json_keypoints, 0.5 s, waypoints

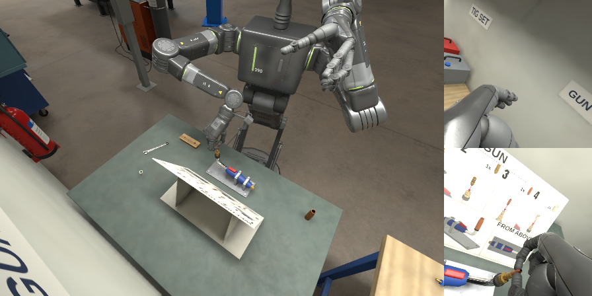R 422 -84 183, 1 1 -100, 90 -43 0, 0, tips 18 36 106, 21 54 108, 7 45 63, -10 43 56, -22 42 50. L 489 150 658, 76 -56 -31, -60 -80 -4, 96, tips 15 12 123, 21 -106 124, 4 -106 125, -13 -107 122, -28 -104 102. Base. Camera 916 159 878, -57 -25 -79, -42 91 1
{"right": {"points": [421.5, -85.6, 302.6, 413.2, -79.7, 182.6, 431.3, -88.3, 182.6], "thumb": [17.8, 35.6, 106.3], "index": [21.1, 53.5, 108.1], "middle": [6.8, 45.1, 62.9], "ring": [-9.8, 43.1, 55.8], "little": [-21.9, 42.1, 50.5]}, "left": {"points": [397.6, 217.9, 695.6, 454.3, 103.9, 655.8, 524.4, 196.2, 660.7], "thumb": [15.0, 12.0, 123.1], "index": [21.1, -105.7, 124.2], "middle": [4.0, -106.2, 125.3], "ring": [-12.6, -106.9, 121.5], "little": [-28.1, -104.4, 102.2]}, "base": [0.0, 0.0, 0.000]}

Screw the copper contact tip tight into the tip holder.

{"right": {"points": [420.9, -82.6, 302.3, 414.2, -74.6, 182.3, 428.9, -90.6, 182.4], "thumb": [17.7, 33.5, 106.4], "index": [20.6, 55.9, 108.2], "middle": [6.8, 44.4, 62.9], "ring": [-9.9, 43.4, 55.7], "little": [-21.2, 41.2, 51.1]}, "left": {"points": [398.2, 219.8, 695.7, 454.8, 105.9, 656.0, 525.0, 198.1, 660.9]}, "base": [0.2, 0.2, 0.000]}
